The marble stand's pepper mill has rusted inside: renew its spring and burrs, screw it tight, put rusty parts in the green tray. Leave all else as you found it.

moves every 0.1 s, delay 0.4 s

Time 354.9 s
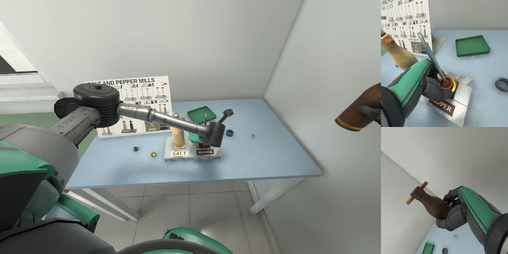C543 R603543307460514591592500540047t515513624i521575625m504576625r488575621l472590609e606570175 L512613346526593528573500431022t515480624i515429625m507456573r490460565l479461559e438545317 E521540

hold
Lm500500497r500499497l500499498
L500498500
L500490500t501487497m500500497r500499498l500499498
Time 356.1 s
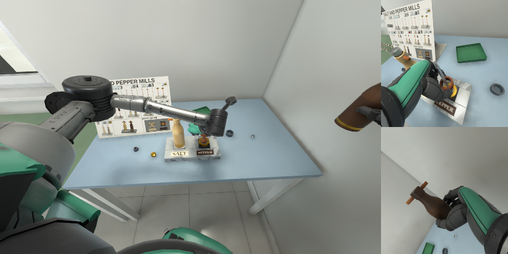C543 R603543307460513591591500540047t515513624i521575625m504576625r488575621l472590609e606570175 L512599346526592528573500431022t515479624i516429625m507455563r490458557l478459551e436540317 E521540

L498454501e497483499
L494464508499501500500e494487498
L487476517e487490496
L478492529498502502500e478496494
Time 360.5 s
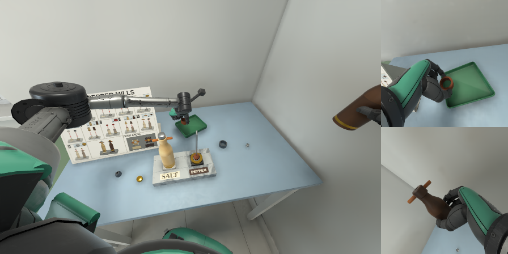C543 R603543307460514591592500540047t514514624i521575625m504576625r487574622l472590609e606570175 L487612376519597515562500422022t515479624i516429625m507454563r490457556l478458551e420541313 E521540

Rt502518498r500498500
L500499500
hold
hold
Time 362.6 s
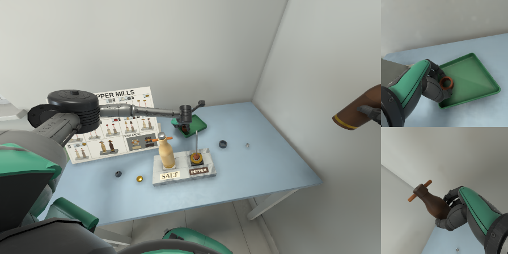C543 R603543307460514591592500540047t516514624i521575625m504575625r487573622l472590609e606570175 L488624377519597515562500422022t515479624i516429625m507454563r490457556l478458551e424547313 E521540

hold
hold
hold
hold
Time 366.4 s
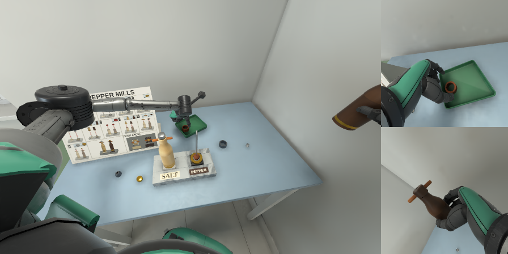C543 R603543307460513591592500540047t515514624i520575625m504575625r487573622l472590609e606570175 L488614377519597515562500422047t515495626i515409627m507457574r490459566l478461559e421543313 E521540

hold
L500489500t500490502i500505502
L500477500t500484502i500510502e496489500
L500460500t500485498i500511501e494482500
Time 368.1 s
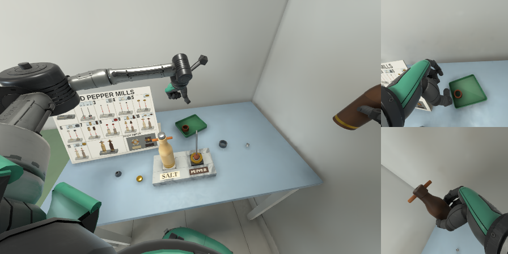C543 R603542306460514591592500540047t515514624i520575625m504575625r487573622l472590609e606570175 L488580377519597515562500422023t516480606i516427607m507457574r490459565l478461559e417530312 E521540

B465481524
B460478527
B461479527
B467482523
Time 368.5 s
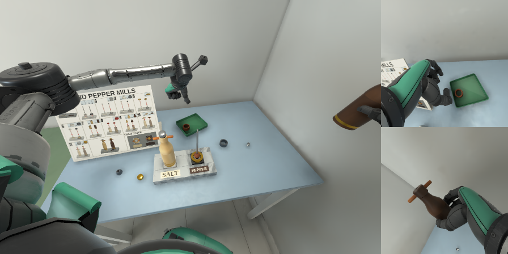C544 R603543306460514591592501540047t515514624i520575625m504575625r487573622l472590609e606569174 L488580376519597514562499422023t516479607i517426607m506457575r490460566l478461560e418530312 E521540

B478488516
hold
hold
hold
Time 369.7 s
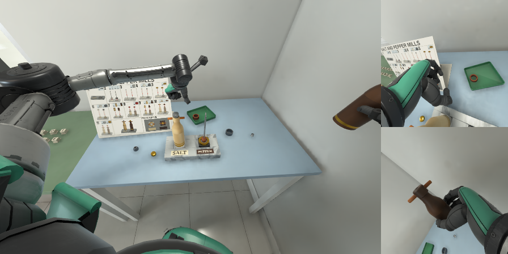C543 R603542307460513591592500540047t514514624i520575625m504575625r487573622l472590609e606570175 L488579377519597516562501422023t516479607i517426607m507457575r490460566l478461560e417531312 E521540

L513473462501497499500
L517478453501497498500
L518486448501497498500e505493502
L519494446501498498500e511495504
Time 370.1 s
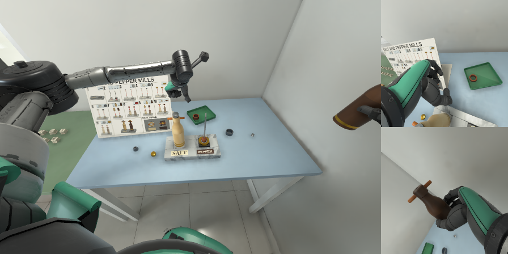C543 R603542306460514591592500540047t514514624i520575625m504575625r487573622l472590609e606570175 L489575374520597517563501422023t516479607i517426607m506457575r490460566l478461560e417530311 E521540

L519499445501498499500e516496506
L520507445501497499500e520489507
L519515447501497498500e525482506
L516527453501497498500e527493507
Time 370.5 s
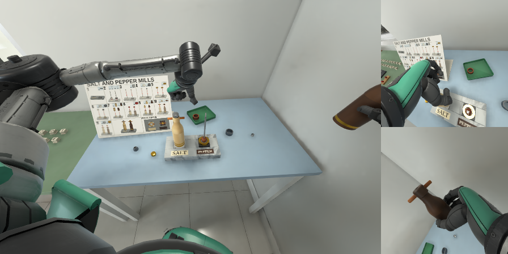C543 R603542306460513591592500540047t514514624i520575625m504575625r487573622l472590609e606570175 L495567355522596520566501425023t516479607i517426607m506457575r490460566l478461560e418527312 E521540

L513538459501497498500e529509508
L510548469500497499500e525522509
L507551480501497498500e521524506
L504556491501497498500e515527504
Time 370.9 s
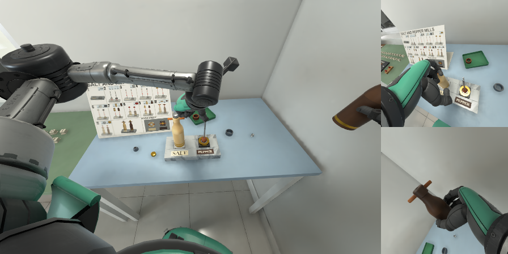C543 R603543307460513591591500540047t514514624i520575625m504575625r487573622l472590609e606570175 L503572334524594523569501427023t516479607i517426607m506457575r490460566l478461560e425523314 E521540

L502554501501498498500
L500547517
L499536532500499499500
L500524544
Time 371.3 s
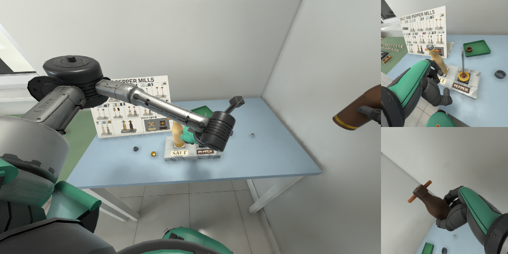C543 R603543307460514591592500540047t514514624i520575625m504575625r487573622l472590609e606570175 L507591323524593526572501431023t516479607i517426607m506457575r490460566l478461560e435529317 E521540

L502515547
L506507540
L509503528
L507501515
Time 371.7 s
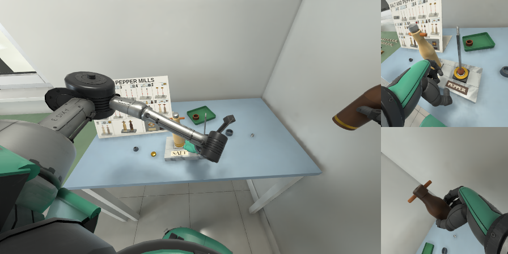C543 R603543307460514591592500540047t514514624i520575625m504575625r487573622l472590609e606570175 L508608331525593527574500432023t516479607i517426607m507457575r490460566l478461560e437538318 E521540

hold
hold
hold
hold
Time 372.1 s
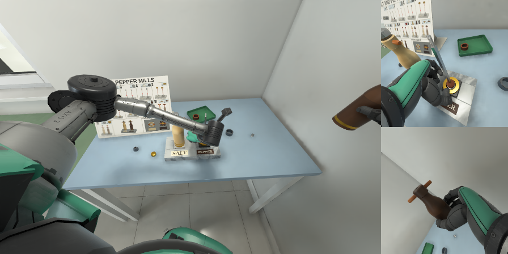C543 R603543307460514591592500540047t514514624i520575625m504575625r487573622l472590609e606570175 L510612345525593527574500432023t516479607i517426607m506457575r490460566l478461560e437540317 E521540

hold
hold
L501500500t501499500
L502502501501500500500t501496499i500503499m500500498r500500499l501500499
L503504501t501498500i500502500m499500500r500500499l501500500
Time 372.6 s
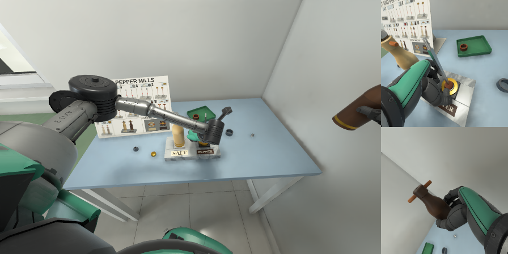C543 R603543307460513591592500540047t514514624i520575625m504575625r487573622l472590609e606570175 L511612346525593527574500432023t516479607i517426607m506457575r490460566l478461560e438540318 E521540

L503504501t500499500
L503504502t500497499i500503499m500500498r500500498l500500498
L503504502t500501500i500501500m501500500r500500501l499500500
L502504501t500498499i500503499m500500499r500500499l500500499
L501505500t500502501i500499501m500500501r500500501l500500501
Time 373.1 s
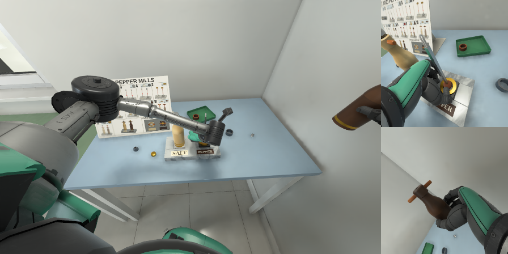C543 R603543307460513591592500540047t514514624i520575625m504575625r487573622l472590609e606570175 L511613346525593528574500432020t517477606i517428607m506457574r490460566l479461560e439541318 E521540

L500506500
L500506500
L499505500e502499501
Rt501518497i501490498m499496499r501497499 L499506500
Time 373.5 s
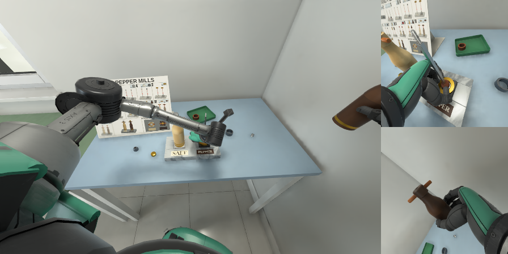C543 R603543307460513591592500540047t514514624i520575625m504575625r487573622l472590609e606570175 L512615347525593528574500432017t517476606i517430607m506457573r490460565l478461559e440542318 E521540

L500506500
L500506500
L500506499
L500500500
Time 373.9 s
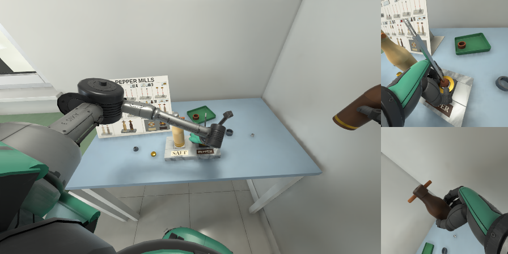C543 R603542306460514591592500540047t514514624i520575625m504575625r487573622l472590609e606569175 L512617347525593528573500432020t517477607i517429608m506457574r490460566l478461559e441542318 E521540

L499499500
hold
hold
hold
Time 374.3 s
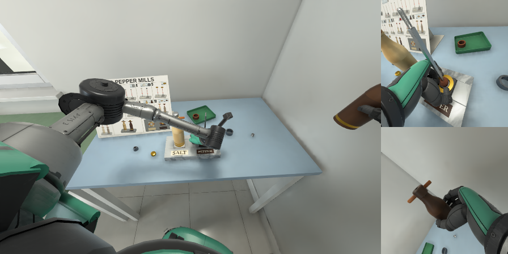C543 R603542306460513591592500540047t515513624i521575625m503575625r488573622l472590609e606569175 L513618347526593528574500432019t517477606i517429607m506457574r490460566l478461559e441543318 E521540

hold
Lt500499500
L500500499t500495500i500505500
hold
Li500505500
Lt500498500i500505500
Li500505500
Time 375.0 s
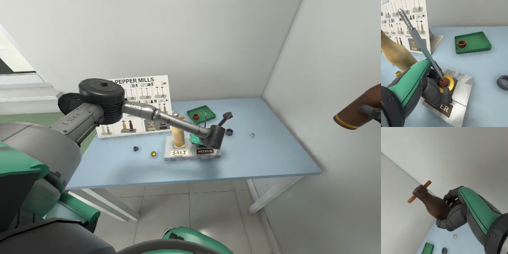C543 R603542306460513591592500540047t515513624i521575625m503575625r488573622l472590609e606569175 L512618347525593528574500432020t517477607i517429608m506457574r490460566l478461559e441543318 E521540

Lt500501499i500501499
Lt500498498i501502498m500500498r500500498l501500498
Lt500496498i501503498m500500497r500500497
Lt500499499i500502499m500500497r500500497l501500497
Lt500499500i500503500m500500497r500500497
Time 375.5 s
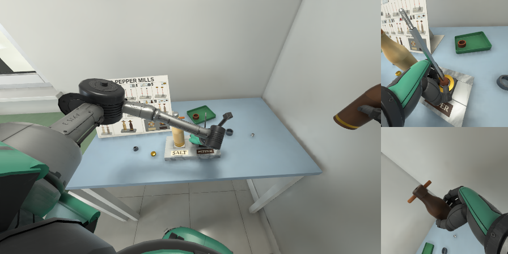C543 R603542306460513591592500540047t515513624i521575625m503575625r488573622l472590609e606569175 L512618347525593528574500432012t517473607i517435608m506457574r490460566l478461559e441543318 E521540

Lm500500497r500500497l500500498
Lm500500497r500499498l500499498
Lr500499498
L500498500
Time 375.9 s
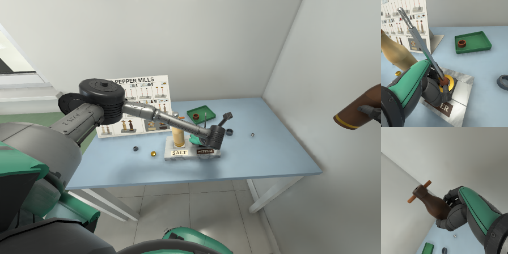C543 R603542306460513591592500540047t515513624i521575625m503575625r488573622l472590609e606569175 L512618347525593528574500432011t517472606i518435607m506457571r490460563l479461557e441543317 E521540

L500489500
L500478500
L500465500
Rt502519498i499490499m501496500 L500457500e493479501
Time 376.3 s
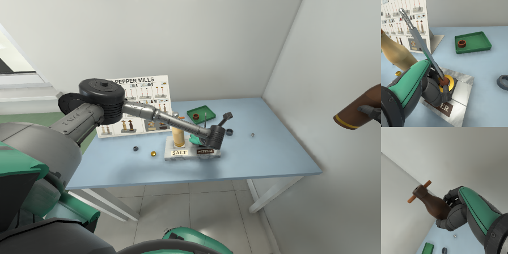C543 R603542306460513591592500540047t515513624i521575625m503575625r488573622l472590609e606569175 L512618347525593528574500432011t517472606i517435608m506457567r490459560l479460555e441543318 E521540

L500452500t500498499i500504498e493477500
L500452500i501504498m500499499r499499499l500499499e493479500
L500452500t500497499i501505498m500499498r499499498l500499498e494479499
L500453500500500500500i501505497m500500497e495481499
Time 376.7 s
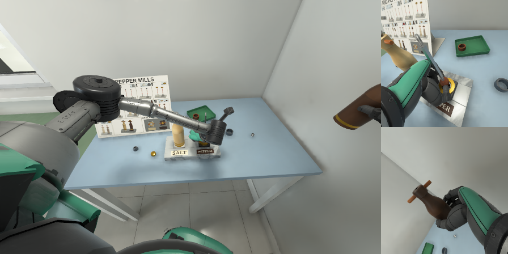C543 R603542306460513591592500540047t515513624i521575625m503575625r488573622l472590609e606569175 L512611347525593528574500432012t517472606i517435608m506457567r490459560l479460554e439540318 E521540

L500452501t501496498i501506497m500500497r500499498l500499498e495480498
L500459502t501495498m500499498r500499498e497483498
Rt501518497m500495498 L499470509500501501500e498486498
L499486519499502501500r500499499e499494499
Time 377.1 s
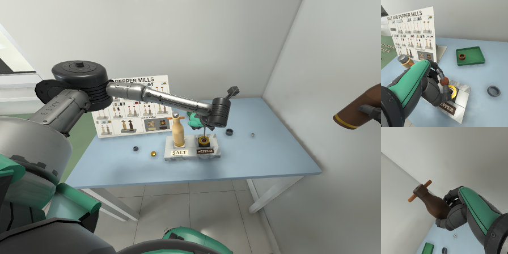C543 R603542306460514591592500540047t515514625i521576626m504576626r488573621l472590609e606569175 L512591347525593528573500432012t517472607i518436608m506456566r490458559l478459553e436531318 E521540

L498503531498503502500e499502500
L497512539498503502500e499503500
L496515536498503502500
L497512526499503502500
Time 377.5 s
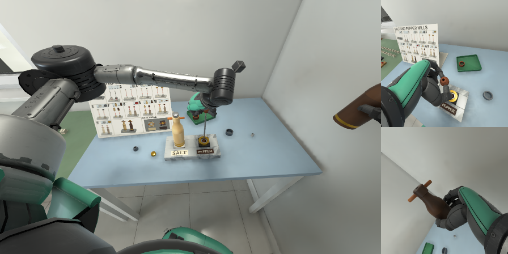C543 R603542306460513591592500540047t515514625i521576626m504576626r488573621l472590609e606569175 L512575348526593528573500432011t518472607i518436607m506455563r490458556l478458551e435524317 E521540

L499506513
hold
hold
hold
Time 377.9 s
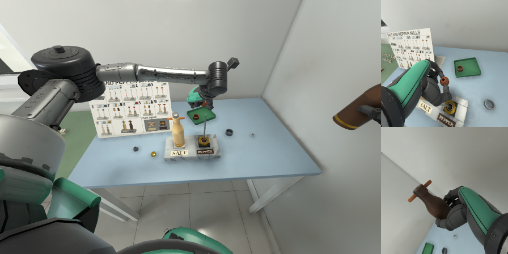C543 R603542307460513591592500540047t515514625i521576626m504575625r488573621l472590609e606570175 L511578361524594524570500429011t518472607i518436607m506455563r490457556l478458551e434525317 E521540

Rt500518497m501495499r500498500
B503502498
B510506492
B520511485
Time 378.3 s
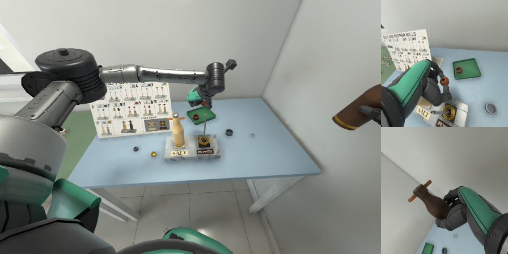C543 R603543307460513591592500540047t515514625i521576626m504575625r488573621l472590609e606570175 L511580365523595523569501428011t518472607i518436607m506455563r490457556l478458551e435526317 E521540

B528516479
B534519476
B535520474
B532518476
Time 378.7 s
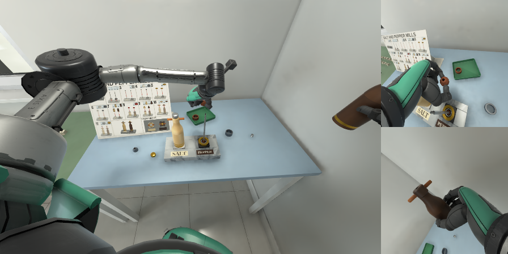C543 R603542307460513591592500540047t515514624i521576626m505576626r488573622l472590609e606570176 L511580365523594524569501428011t518472607i518436607m506455563r490457556l478458551e435526318 E521540

B525515481
B516509488
hold
hold
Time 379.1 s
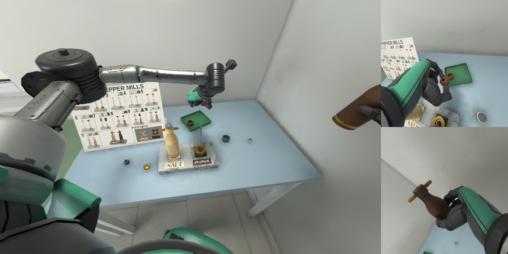C543 R603543306460514591592500540047t515514624i521576626m505576626r488573622l472590609e607570174 L511580365523594523569501428011t518472607i518436607m506455563r490457556l478458551e435526317 E521540

hold
hold
hold
L491496503
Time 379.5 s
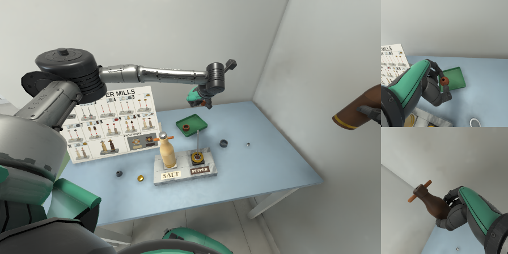C544 R603543306460514591592500540047t515514624i521576626m505576626r488573622l472590609e607570174 L511580365523595523569501428011t518472607i518436607m506455563r490457556l478458551e435526316 E521540

L482490503
L468482504
L458479506
L451477510e457494484
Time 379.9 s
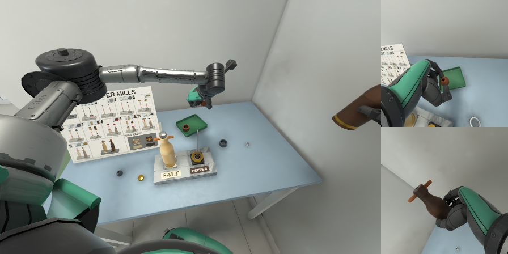C543 R603543307460513591592500540047t515514624i521576626m505576626r488573622l472590609e606570175 L511580365523594523569501428011t518472607i518436607m506455563r490457556l478458551e435526317 E521540

L450480513e459495482
L454486516499501501500e466498483
L461495518e474502486
L476507522499502501500e489504494
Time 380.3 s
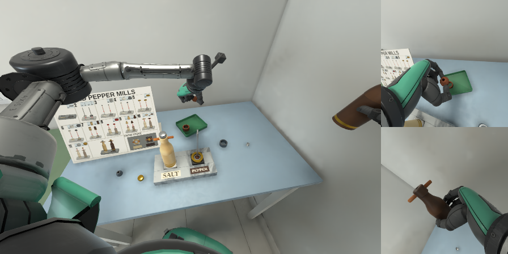C543 R603543307460513591591500540047t515514624i521576626m505576626r488573622l472590609e606570175 L500574367523594524569501428011t518472607i518436607m506455563r490457556l478458551e424525314 E521540

L491522523498502502500e502506502
L509534523498502502500t499496498m500500499e518507511
L522541521499502502500
L531543519499502501500
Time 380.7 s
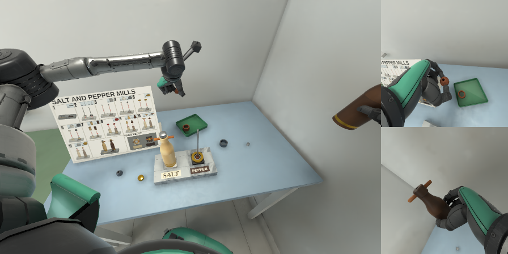C543 R603542307460513591592500540047t515514624i521576626m505576626r488573622l472590609e606570175 L481568373523595522568501427011t518472607i518436607m506455563r490457556l478458551e410524308 E521540

L534544516499502501500
L535543514499502501500
L535543513
L535543513500501501500e546518510
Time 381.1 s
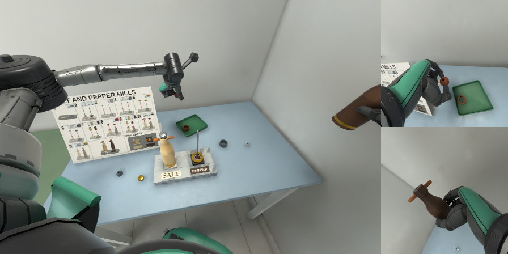C543 R603543307460513591592500540047t515514624i521576626m505576626r488573622l472590609e606570175 L483581382521596519566500425011t517472607i518436607m506455563r490457556l478458551e415527311 E521540

L534544513500502501500
L528546510500502501500
L520547507
L511540503500500500500
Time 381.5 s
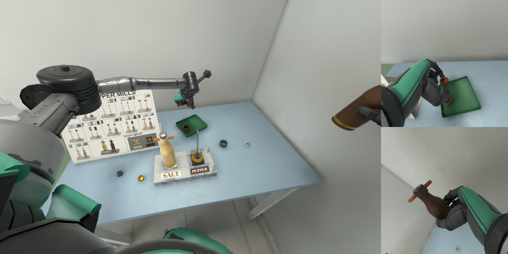C543 R603543307460514591592500540047t515514624i521576626m505576626r488573622l472590609e606570175 L496598388520597516564499423011t517472607i518436607m506455562r490457556l478458551e431534317 E521540

L505529500
L502515499
hold
hold
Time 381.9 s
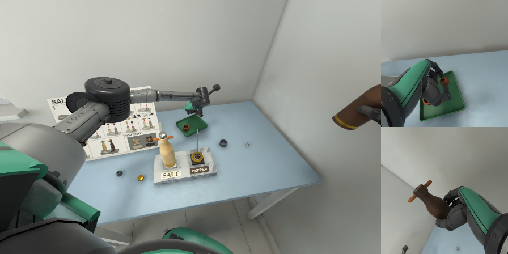C543 R603543307460514591592500540047t515514624i521576626m505576626r488573622l472590609e606570175 L506616393519597515563500422011t517472607i518436607m506455562r490457556l478458551e447543318 E521540

hold
hold
hold
hold
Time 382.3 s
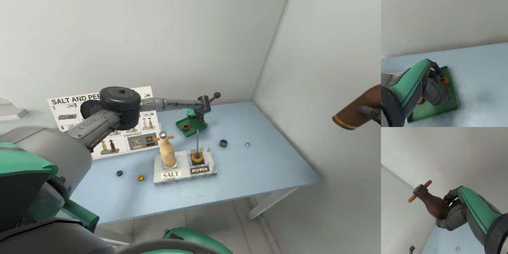C543 R603543307460514591592500540047t515514624i521576626m505576626r488573622l472590609e606570175 L508624393519597515563500422011t517472607i518436607m506455562r490457556l478458551e451548317 E521540

L499500499
L499502498
L498503497501500500500e498498501
L497504497e498498501
L498504498
L499504499
L500505499
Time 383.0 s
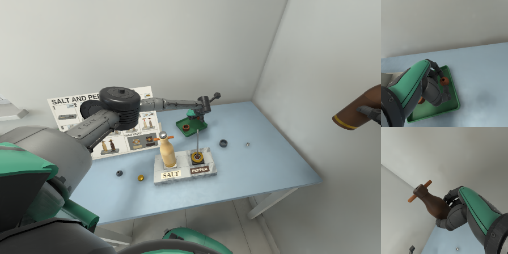C543 R603543307460513591592500540047t515514624i521576626m505576626r488573622l472590609e606570175 L508625393519597515563500422011t517472607i518436607m506455562r490457556l478458551e451548317 E521540

L499505500
L500506500
L500506500
L500506500500501500500
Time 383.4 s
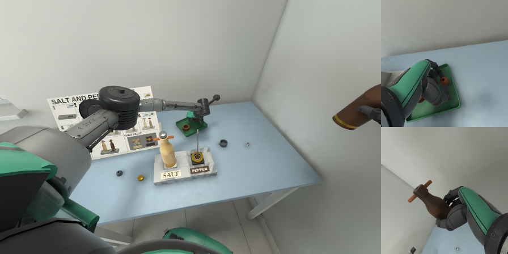C543 R603542307460514591592500540047t515514624i521576626m505576626r488573622l472590609e606570175 L507627392519597516563500422011t517472607i518436607m506455562r490457556l478458551e450548317 E521540

L500505500
L500505500
L500505499
L500499499
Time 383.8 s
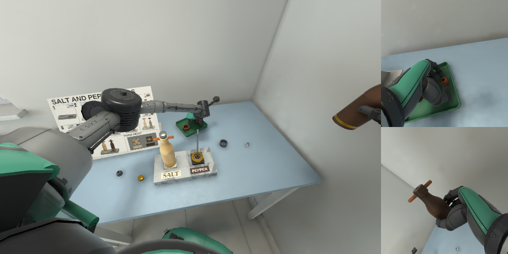C543 R603542307460514591592500540047t515514624i521576626m505576626r488573622l472590609e606570175 L507629392519597516563500422011t517472607i518436607m506455562r490457556l478458551e451549317 E521540

hold
hold
hold
hold
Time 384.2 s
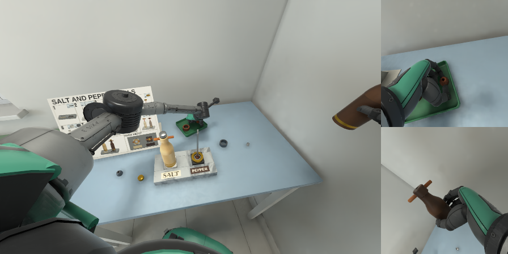C543 R603542307460513591592500540047t515514624i521576626m505576626r488573622l472590609e606570175 L507631392519597516562500422011t517471606i518436607m506455562r490457556l478458551e452550317 E521540

hold
Lt501498499i501504499
Lt500499500i500501500
Lt500501500i500499500
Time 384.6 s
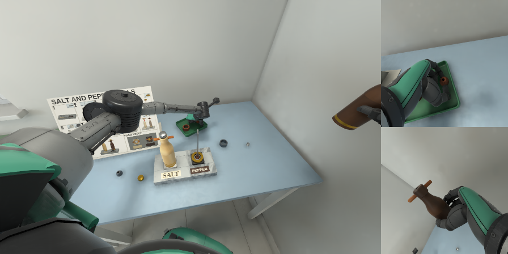C543 R603542307460514591592500540047t515514624i521576626m505576626r488573622l472590609e606570175 L507630392519597515562500422011t517471606i518436607m506455562r490457556l478458551e451550316 E521540

Lt500502500
Lt499502499i500499499
Lt499503500i500498500
Lt499504500i499496500
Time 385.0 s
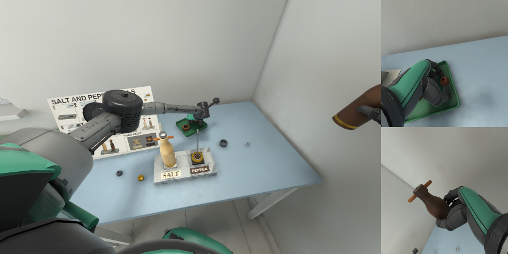C543 R603542307460514591592500540047t515514624i521576626m505576626r488573622l472590609e606570175 L507630392519597515562500422011t518471606i518435608m506455562r490457556l478458551e451550316 E521540

Lt500503500m500501504r500501502l500501501
Lm500501506r500500504l501503503
Lm500500506r500501505l500501503
L500497500m500500506r500501503l501501505
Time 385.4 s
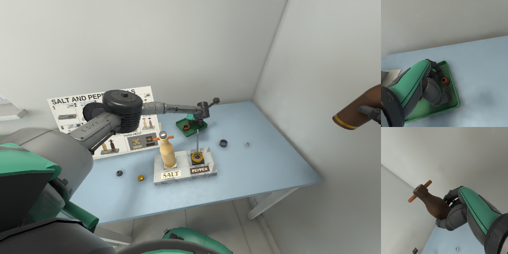C543 R603542307460513591592500540047t515514624i521576626m505576626r488573622l472590609e606570175 L507630392519597515562500422015t517474606i517433608m506455562r490457556l478458551e451550316 E521540

L500489500m500500505r500503504l501501504
L500478500m500501504l501501504
L500465500r500501503l500500502
L499459500r500500502
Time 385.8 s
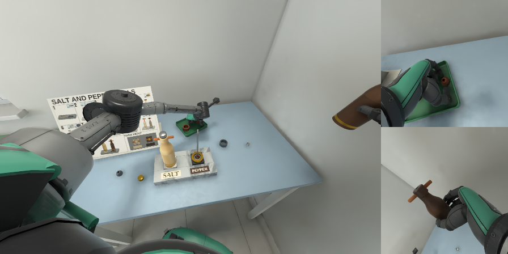C543 R603542307460513591592500540047t515514624i521576626m505576626r488573622l472590609e606570175 L507630392519597515562500422019t517477606i517430608m506456568r490458560l478460554e451550316 E521540

L500463500m500500501l500500501e491480503
L500474499r500499501
L500487500
hold
